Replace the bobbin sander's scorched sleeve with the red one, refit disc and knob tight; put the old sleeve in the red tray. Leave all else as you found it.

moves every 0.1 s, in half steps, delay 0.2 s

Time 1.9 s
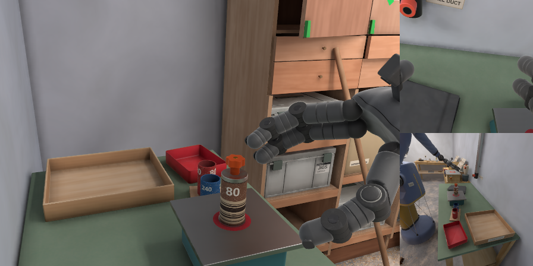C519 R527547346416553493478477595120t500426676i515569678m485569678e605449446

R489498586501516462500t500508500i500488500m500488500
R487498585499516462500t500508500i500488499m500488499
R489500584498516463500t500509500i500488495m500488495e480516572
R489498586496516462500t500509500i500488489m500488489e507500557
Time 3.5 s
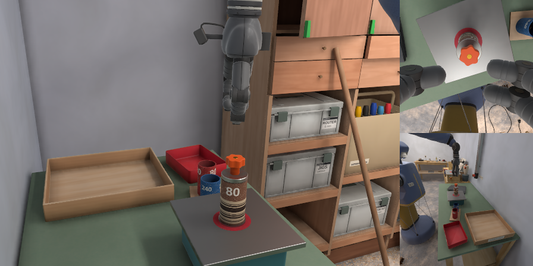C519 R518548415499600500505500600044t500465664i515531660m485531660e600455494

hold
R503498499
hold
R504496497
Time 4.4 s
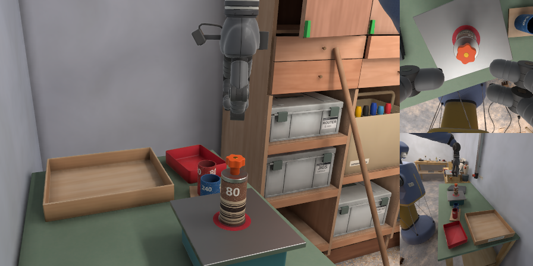C519 R518548415500600500505500600046t500465659i515533660m485533660e600455493

R504500497500582500500
R501502498500600500500
R501502498500600500500e472526515
R502502496500602500500
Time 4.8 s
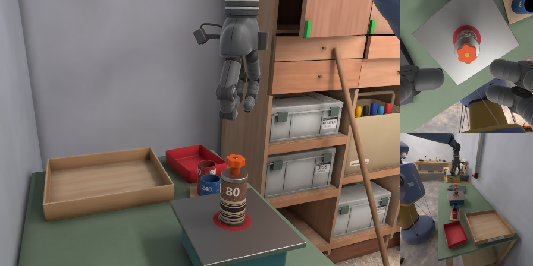C519 R518548415500600500542500591046t500465659i515533660m485533660e597457495

R504502496502602501500
R504502497502596501500e487512503
R501502498500590500500e502498496
R504500497500588500500
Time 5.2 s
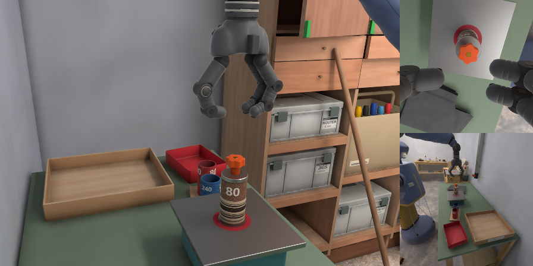C519 R518549415500600500593500538046t500465659i515533660m485533660e592463498

R504500497500588500500e489510504
R501502498500588500500e501498498
R501502498500588500500
R504500497500588500500e488510505
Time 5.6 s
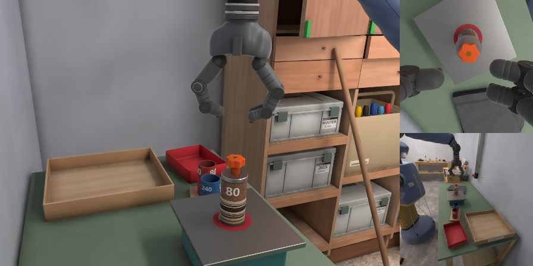C519 R518550415500600500596500473046t500465659i515533660m485533660e591463499

R501502498500588500500e500500500
R502502496500588500500e501498498
R504500497500588500500
R503502499500586500500e497504501
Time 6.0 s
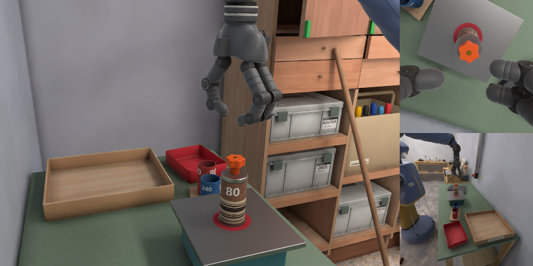C519 R518551415500600500560500420046t500465659i515533660m485533660e592463499

R501502498500586500500e501500498
R504498497500588500500
R501500498500590500500e487514507
R501504498500590500500e501498498
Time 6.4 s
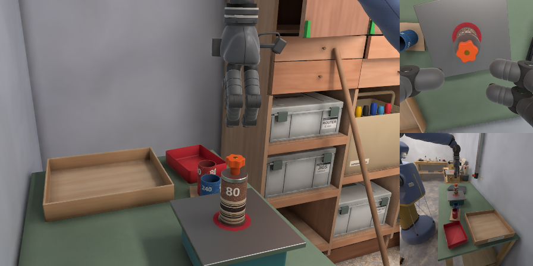C519 R518552415500600500500500400046t500465659i515533660m485533660e592463499

R502502496500594500500
R504500496500596500500e494506504
R501502498500594500500e503498499
R501500498502588501500
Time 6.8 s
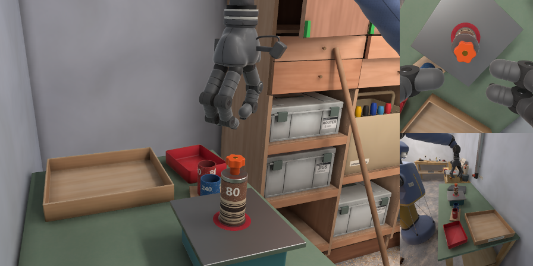C519 R518552415500600500437500423046t500465659i515533660m485533660e590464499

R504498497500560500500
R503500499500524500500e496508504
hold
hold
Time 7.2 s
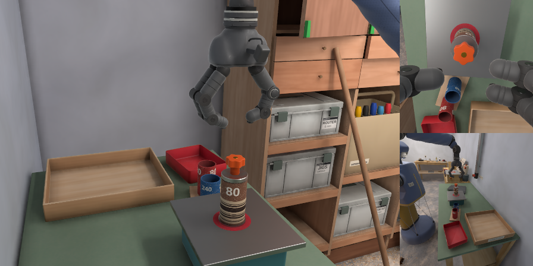C519 R518553415500600500406500465046t500465659i515533660m485533660e589465500

R503496495
hold
hold
R502498496
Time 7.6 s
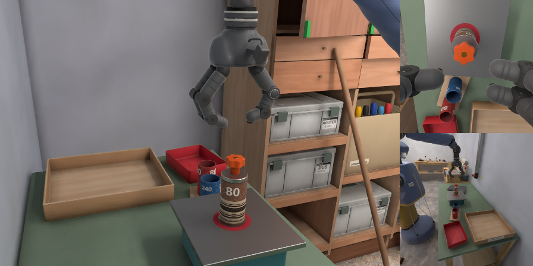C519 R518553415500600500406500465046t500465659i515533660m485533660e590465499

hold
R502496496
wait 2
R504510497i500499500m500499500e503496499
R504526497500502500500t500502500i500497499m500497499e510490498
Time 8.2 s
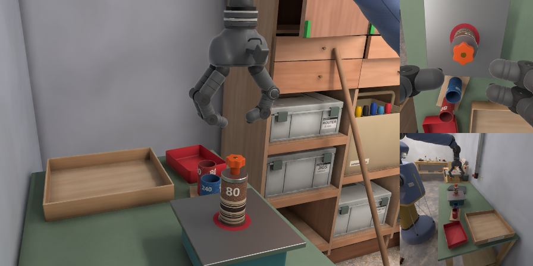C519 R518553415500600500406500465046t500465659i515533660m485533660e590464499

R506550496i500499500m500499500e509490500
R508570497499504502500t500502499i500498499m500498499e496508509
R507576499t500501500i500500501m500500501e479526519
R504570502e471534522
